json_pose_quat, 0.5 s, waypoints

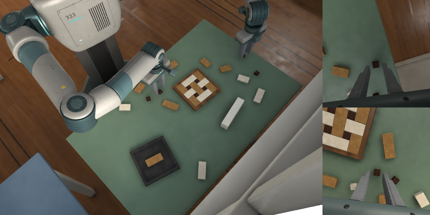R 399 122 33, 0 0 -100, 28 -96 0, 35. L 472 546 33, 0 0 -100, -4 100 0, 35. Base. Camera 951 -110 1096, -40 16 -90, 54 84 -8
{"right": {"position": [0.399, 0.122, 0.033], "rotation": [0.002, 0.990, 0.139, 0.000], "gripper": 0.035}, "left": {"position": [0.472, 0.546, 0.033], "rotation": [0.002, -0.018, 1.000, 0.000], "gripper": 0.035}, "base": [0.000, 0.000, 0.000]}

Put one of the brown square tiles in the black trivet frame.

{"right": {"position": [0.400, 0.120, 0.017]}, "left": {"position": [0.472, 0.545, 0.035]}}
